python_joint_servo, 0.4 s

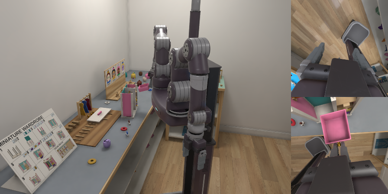R joints 97 13 43 98 35 25 -111, 66 -551 245, 22 -12 -97, -31 -95 5, 11. L joints 95 -5 59 122 1 4 -76, 43 374 208, 0 -1 -100, 33 -94 1, 94. Torso joints 852. Base. Camera 388 1180 867, -15 -91 -38, -99 16 -1
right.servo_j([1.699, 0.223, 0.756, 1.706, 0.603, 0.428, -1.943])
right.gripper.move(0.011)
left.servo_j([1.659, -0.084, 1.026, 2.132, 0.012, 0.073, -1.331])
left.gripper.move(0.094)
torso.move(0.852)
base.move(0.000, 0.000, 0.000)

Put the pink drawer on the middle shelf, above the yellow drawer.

right.servo_j([1.818, 0.532, 0.900, 1.287, 0.924, 0.597, -2.354])
right.gripper.move(0.000)
left.servo_j([1.659, -0.083, 1.027, 2.131, 0.012, 0.072, -1.331])
